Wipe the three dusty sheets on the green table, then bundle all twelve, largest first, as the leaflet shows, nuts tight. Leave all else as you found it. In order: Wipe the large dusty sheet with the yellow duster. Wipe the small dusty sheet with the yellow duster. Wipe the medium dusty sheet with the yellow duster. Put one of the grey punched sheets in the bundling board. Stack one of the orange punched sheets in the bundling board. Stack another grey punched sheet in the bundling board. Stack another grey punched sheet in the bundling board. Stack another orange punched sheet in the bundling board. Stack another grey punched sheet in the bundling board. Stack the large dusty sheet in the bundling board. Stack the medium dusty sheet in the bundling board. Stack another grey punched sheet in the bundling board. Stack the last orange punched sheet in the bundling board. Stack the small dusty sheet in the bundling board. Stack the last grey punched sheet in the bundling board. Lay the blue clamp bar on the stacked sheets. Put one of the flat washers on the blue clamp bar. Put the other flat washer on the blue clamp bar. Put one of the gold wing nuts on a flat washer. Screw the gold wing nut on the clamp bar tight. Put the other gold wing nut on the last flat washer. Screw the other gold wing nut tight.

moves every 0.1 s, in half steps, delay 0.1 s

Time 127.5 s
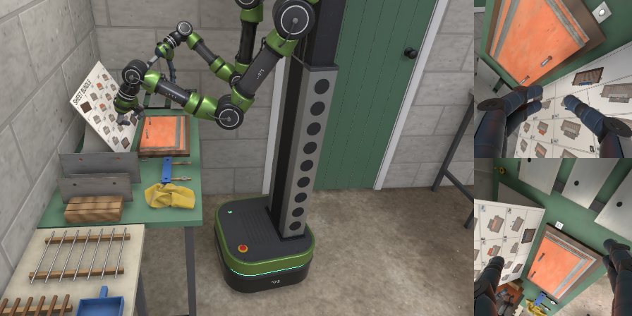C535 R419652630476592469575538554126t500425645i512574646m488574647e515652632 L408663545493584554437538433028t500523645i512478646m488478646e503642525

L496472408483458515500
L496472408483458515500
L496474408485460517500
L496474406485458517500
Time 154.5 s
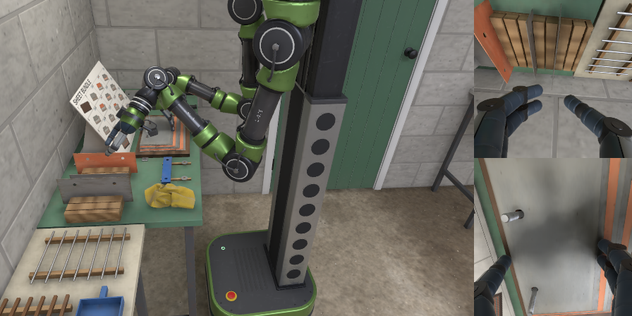C535 R424688576500600498599500512116t500434646i512567647m488568648e524652563 L415644465439579493511499401028t500523645i512478646m488479647e513650463

Rt500494500i500504500m500504500
R502498498t500495499m500503499
R502486498m500502499
R502464498i500501499
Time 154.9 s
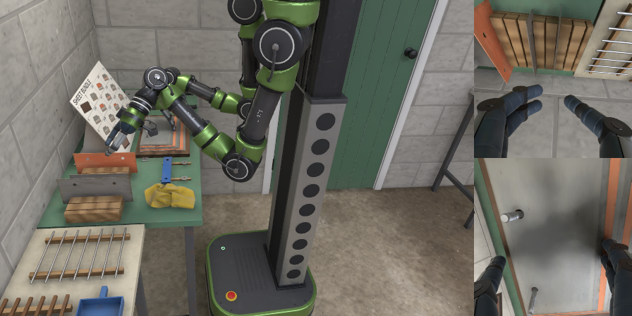C535 R424688576500600498599500512126t500427646i512573647m488573648e524652563 L415644465439579493511499401028t500523645i512478646m488479647e513650463

R502440500
R502422500
R497422518
R486430551500502500500
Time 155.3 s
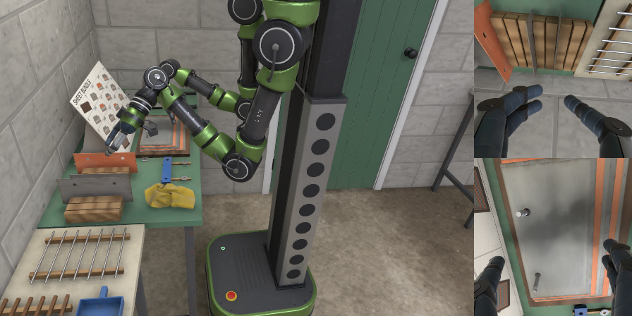C535 R424678576500600498599500512126t500425645i512574646m488574647e521652563 L415644465439579493511499401028t500523645i512478646m488479647e513650463

R473450587500504500500
R465470611
R462486622498504500500
R460492626498504500500
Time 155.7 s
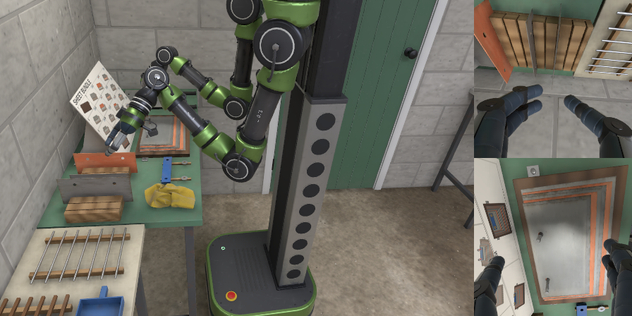C535 R420670588500600498599500510126t500425645i512574646m488574647e511652566 L415644465439579493511499401028t500523645i512478646m488479647e513650463

R458494626500504500500
R458494624
R454496622502502500500
R450498621
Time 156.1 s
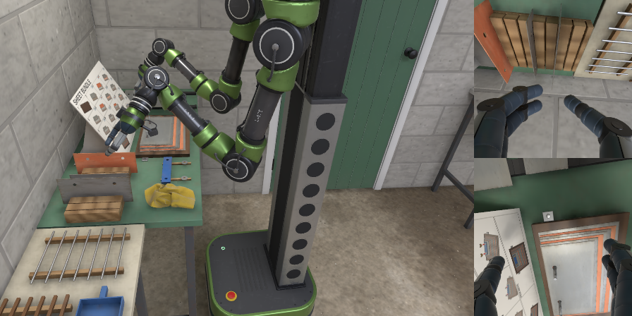C535 R412669612500600496600500508126t500425645i512574646m488574647e498651574 L415644465439579493511499401028t500523645i512478646m488479647e513650463

R446502619
R439504615
R435506612504500502500
R429508606504498502500
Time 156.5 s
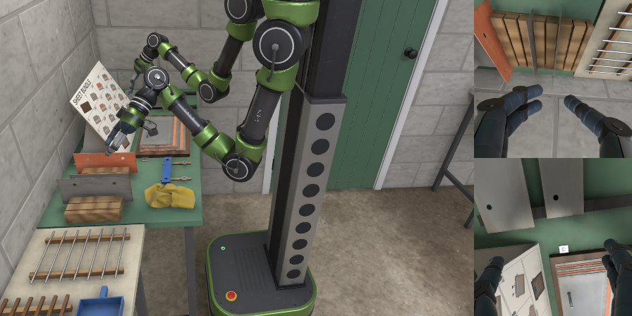C535 R402670633501600496600499508126t500425645i512574646m488574647e485645586 L415644465439579493511499401028t500523645i512478646m488479647e513650463

R422512601504496502500
R416516595504496502500
R411522592504496502500
R411528586506496501500
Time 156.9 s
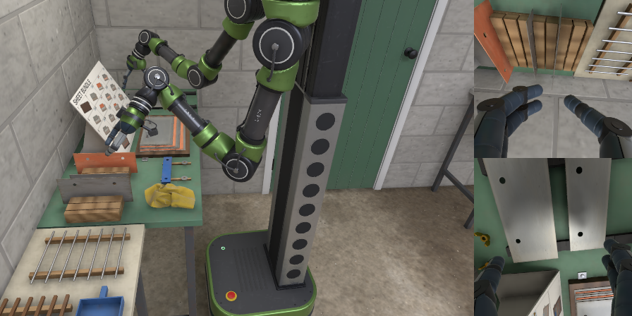C535 R388673651501600498600499510126t500425645i512574646m488574647e472636598 L415644465439579493511499401028t500523645i512478646m488479647e514650463

R425538566
R453552540
R479550516
R496534502
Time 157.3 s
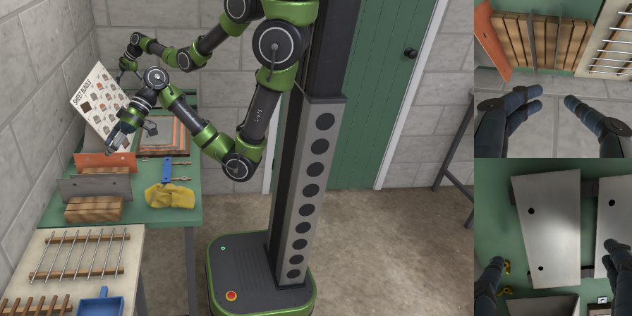C535 R376681662501600499599499511126t500425645i512574646m488574647e461622609 L415644465439579493511499401028t500523645i512478646m488479647e514650463

hold
R502502496
hold
hold
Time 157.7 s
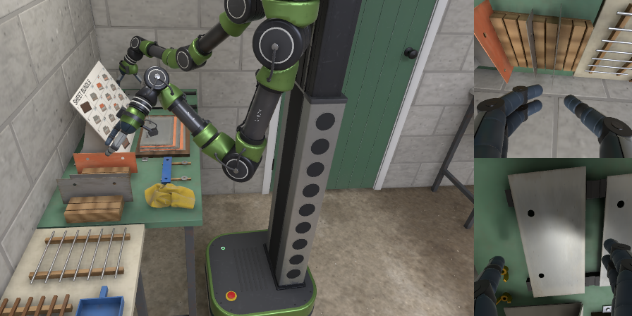C535 R376684662501600500599499511126t500425645i512574646m488574647e460621609 L415644465439579493511499401028t500523645i512478646m488479647e514650463

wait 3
R504494496
hold
R502496498
hold
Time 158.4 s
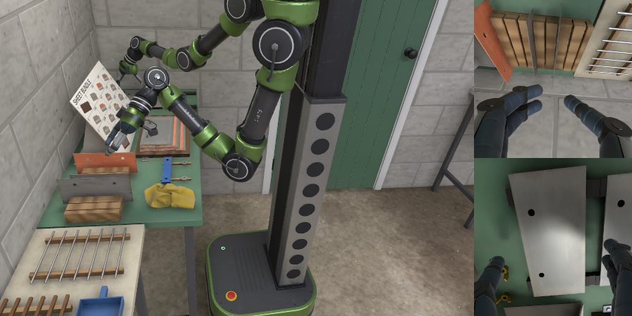C535 R376684662500600500599500511126t500425645i512574646m488574647e460621609 L415644465439579493511499401028t500523645i512478646m488479647e514650463

hold
hold
R504518498t500504500i500495500m500496499
R504542498t500505502i500496502m500497501
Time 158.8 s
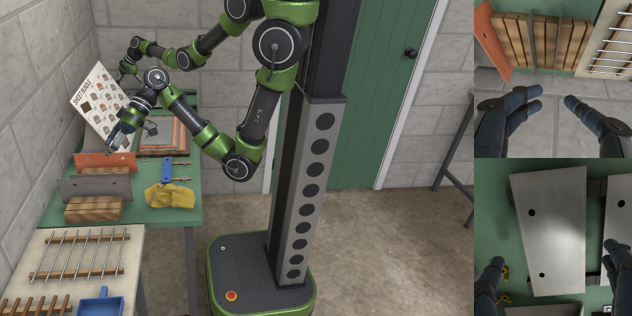C535 R376684662500600500599500511126t500425645i512574646m488574647e460621609 L415644465439579493511499401028t500523645i512478646m488479647e514650463

R506558498t500517505i500487504m500488504
R504558500500498502500t500503501i500497501m500498501
R506540500t500512502i500489502m500490502
Rt500520502i500484502m500484502
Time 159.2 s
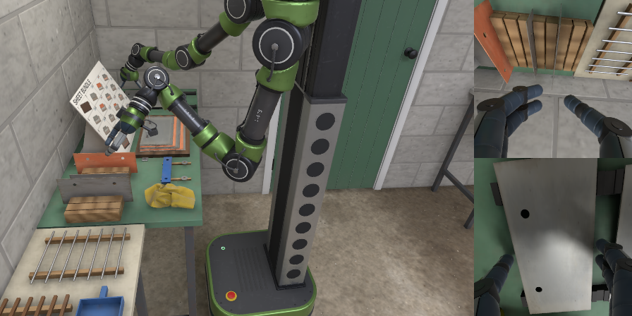C535 R376693662500600500599500512112t500436648i512565649m488566649e459620610 L415644465439579493511499401028t500523645i512478646m488479647e514650463

R504502498t500495498i500504498m500504498
Rt500490496i500507497m500507497
Rt500488496i500508497m500508497
Rt500494497m500504498
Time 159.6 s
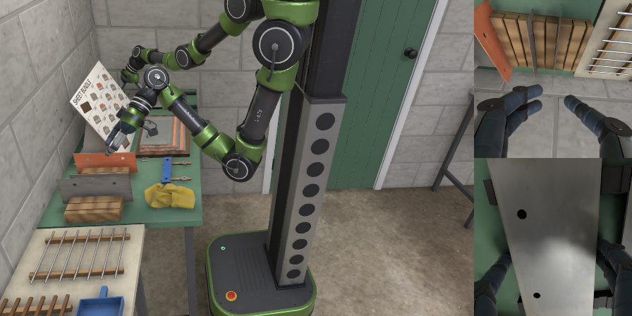C535 R376695662500600500599500512117t500433646i512567647m488567648e459620610 L415644465439579493511499401028t500523645i512478646m488479647e514650463

Rt500507500i500493500m500494500
Rt500513500i500487500m500488500
Rt500508501i500495501m500495501
Rt500509502i500494502m500494502
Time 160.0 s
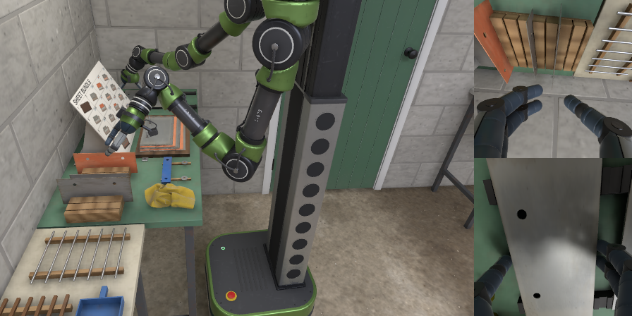C535 R376695662500600500599500512107t500438645i512562646m488562647e459620610 L415644465439579493511499401028t500523645i512478646m488479647e514650463

Rt500523503i500483503m500483503
Rt500538500i500469502m500470502
Rt500539498i500468501m500469501
Rt500540497i500467500m500467500
R504486498
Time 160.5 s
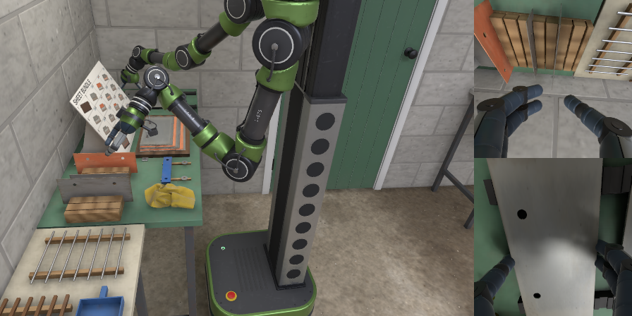C535 R376695662499600500599501512103t500441646i512561648m488561648e459620610 L415644465439579493511499401028t500523645i512478646m488479647e514650463

R504468498
R506442500
R512418499498500500500
R536408495494496502500
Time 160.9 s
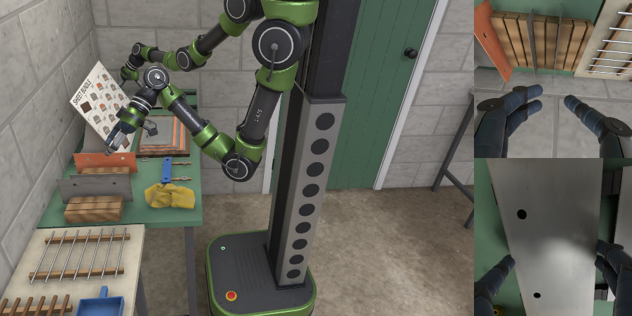C535 R376690662500600500599500512102t500441646i512561647m488561648e460621609 L415644465439579493511499401028t500523645i512478646m488479647e514650463

R573414490488490505500
R600428474486488505500
R608440449484486505500
R598452422486488505500
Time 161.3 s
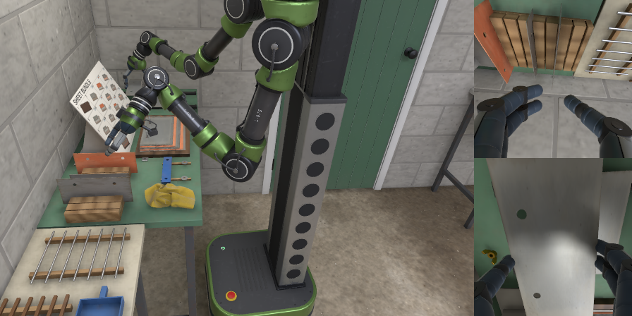C535 R388676660497600494599504517102t500441646i512561647m488561648e468629607 L415644465439579493511499401028t500523645i512478646m488479647e514650463

R586464399490492503500
R570476382
R560484373
R551490369
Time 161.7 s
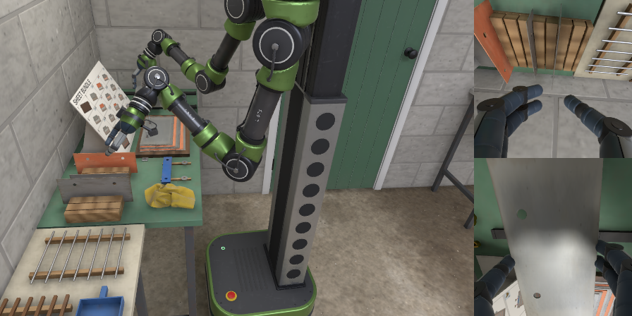C535 R402671643495599490598507521102t500441646i512561647m488561648e481640597 L415644465439579493511499401028t500523645i512478646m488479647e514650463

R547496368500500498500
R543498366502502498500
R541500364504504498500
R541502364504506498500
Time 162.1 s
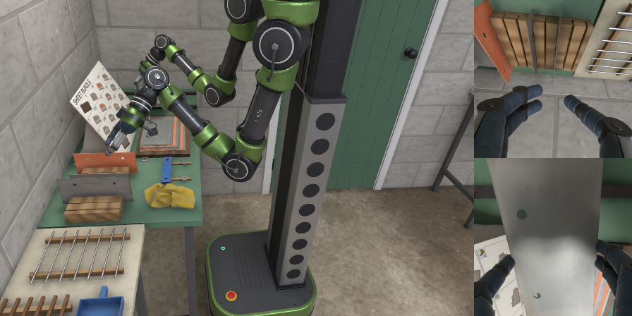C535 R409670620496599491598506520102t500441646i512561647m488561648e492648582 L415644465439579493511499401028t500523645i512478646m488479647e514650463

R541504364506506496500
R541504366506506496500
R541504368508508495500
R542506372508508497500
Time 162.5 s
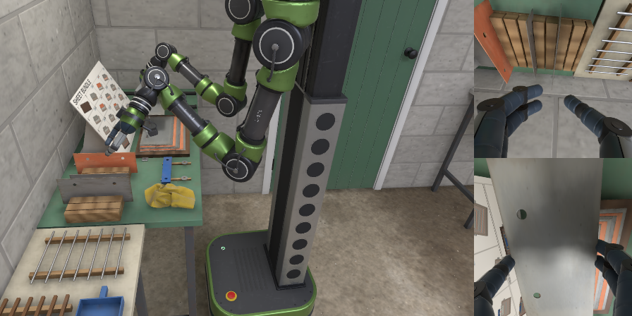C535 R415672600497600494598504517102t500441646i512561647m488561648e504652570 L415644465439579493511499401028t500523645i512478646m488479647e513650463

R542506376508508497500
R536516399506506498500
R523532436504504498500
R511536469
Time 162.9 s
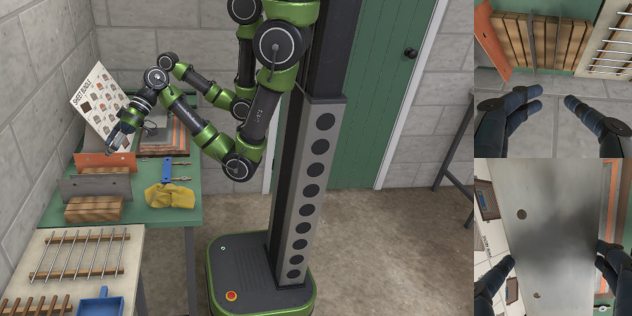C535 R422674577499600500599501512102t500441646i512561647m488561648e517652564 L415644465439579493511499401028t500523645i512478646m488479647e513650463

R505524490
hold
R502500500
hold
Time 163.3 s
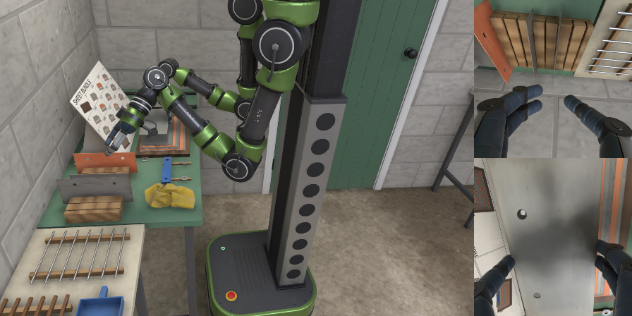C535 R423679575500600500599500512102t500441646i512561647m488561648e521652563 L415644465439579493511499401028t500523645i512478646m488479647e513650463

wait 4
R502496500
hold
hold
R502502500500500502500
R502506502
R502510502
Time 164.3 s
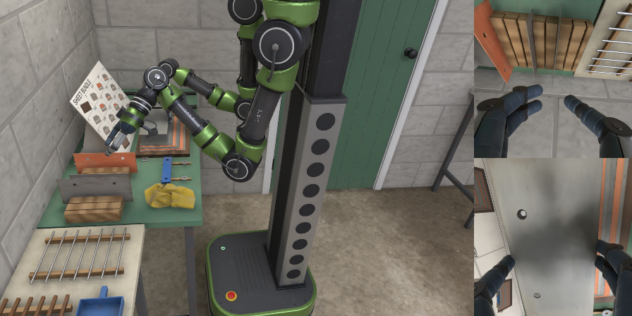C535 R423679575500600500599500512102t500441646i512561647m488561648e521652563 L415644465439579493511499401028t500523645i512478646m488479647e513650463

R502510500
R502510498
R502508498
hold
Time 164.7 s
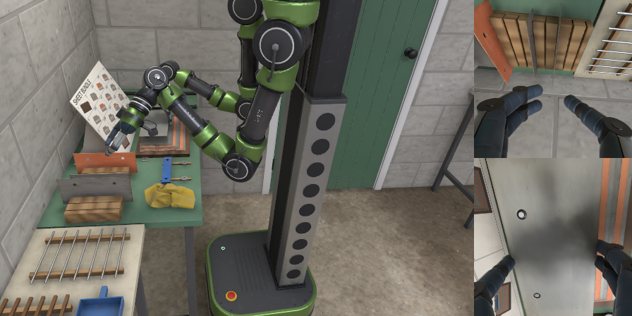C535 R423681576499600500599501512102t500441646i512561647m488561648e522652563 L415644465439579493511499401028t500523645i512478646m488479647e513650463

R504500500
hold
hold
hold
